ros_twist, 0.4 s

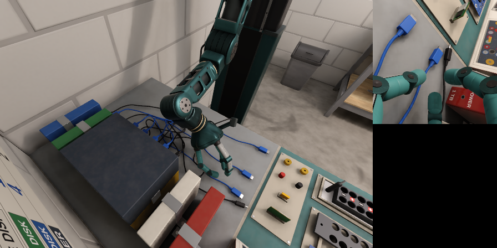R 482 200 54, 23 73 -64, 91 6 40, 27, tips 0 -21 153, 19 11 152, -19 11 152. Base. Camera 740 236 542, -53 -36 -77, -59 81 3

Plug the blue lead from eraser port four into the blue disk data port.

twist: {linear: {x: 0.005, y: 0.025, z: -0.017}, angular: {x: 0.00, y: 0.04, z: 0.14}}
gripper: {position: 0.027}
thumb: {thumb_x: 0.000, thumb_y: 0.000, thumb_z: 0.000}
index: {index_x: 0.000, index_y: 0.000, index_z: 0.000}
middle: {middle_x: 0.000, middle_y: 0.000, middle_z: 0.000}
cmd_vel: {linear: {x: 0.000, y: 0.000}, angular: {z: 0.000}}
